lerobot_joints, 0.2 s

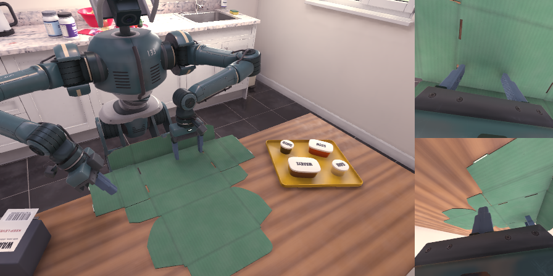R joints 103 63 -107 105 -71 55 -38, 495 -220 931, 24 47 -85, -95 31 -10, 0. L joints 97 28 -102 113 -94 79 -98, 402 66 878, 10 0 -99, -6 -100 -1, 82. Torso joints 333. Base. Camera 1015 -241 1473, -67 42 -61, 51 86 3
{"right_j1.pos": 103.2, "right_j2.pos": 63.1, "right_j3.pos": -106.6, "right_j4.pos": 104.7, "right_j5.pos": -71.3, "right_j6.pos": 54.6, "right_j7.pos": -38.1, "right_grip.pos": 0, "left_j1.pos": 96.9, "left_j2.pos": 28.0, "left_j3.pos": -102.0, "left_j4.pos": 113.0, "left_j5.pos": -93.6, "left_j6.pos": 79.2, "left_j7.pos": -98.3, "left_grip.pos": 74, "t1.pos": 332.7, "forward.pos": 0.0, "left.pos": 0.0, "turn_left.pos": 0.0}

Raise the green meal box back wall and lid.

{"right_j1.pos": 101.1, "right_j2.pos": 64.2, "right_j3.pos": -106.3, "right_j4.pos": 101.9, "right_j5.pos": -70.4, "right_j6.pos": 48.4, "right_j7.pos": -29.8, "right_grip.pos": 0, "left_j1.pos": 98.7, "left_j2.pos": 23.6, "left_j3.pos": -104.7, "left_j4.pos": 121.7, "left_j5.pos": -102.6, "left_j6.pos": 78.4, "left_j7.pos": -82.8, "left_grip.pos": 74, "t1.pos": 333.5, "forward.pos": 0.2, "left.pos": 0.0, "turn_left.pos": 0.0}
